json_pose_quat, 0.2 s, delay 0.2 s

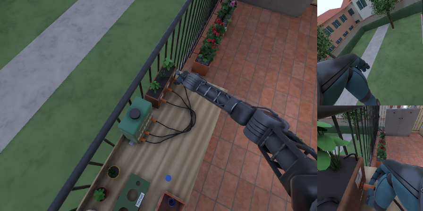R 679 -295 42, 32 44 -84, 61 -77 -17, 1, tips 15 34 107, 18 56 110, 7 45 63, -10 43 56. L 535 341 715, 0 0 -100, -100 0 0, 96, tips 15 12 123, 21 -106 124, 4 -106 125, -13 -107 122. Base. Head -19 66. Camera 215 -20 850, 38 -13 -91, -32 -95 0
{"right": {"position": [0.679, -0.295, 0.042], "rotation": [0.166, -0.914, -0.293, -0.226], "gripper": 0.001, "thumb": [0.015, 0.034, 0.107], "index": [0.018, 0.056, 0.110], "middle": [0.007, 0.045, 0.063], "ring": [-0.010, 0.043, 0.056]}, "left": {"position": [0.535, 0.341, 0.715], "rotation": [0.001, 0.708, -0.707, 0.000], "gripper": 0.096, "thumb": [0.015, 0.012, 0.123], "index": [0.021, -0.106, 0.124], "middle": [0.004, -0.106, 0.125], "ring": [-0.013, -0.107, 0.122]}, "base": [0.000, 0.000, 0.000], "head": [-0.331, 1.149]}

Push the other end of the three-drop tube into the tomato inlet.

{"right": {"position": [0.695, -0.280, 0.051], "rotation": [0.163, -0.918, -0.250, -0.261], "gripper": 0.000, "thumb": [0.021, 0.058, 0.089], "index": [0.026, 0.028, 0.086]}, "left": {"position": [0.536, 0.342, 0.717], "rotation": [-0.001, 0.707, -0.707, 0.000]}, "head": [-0.329, 1.149]}
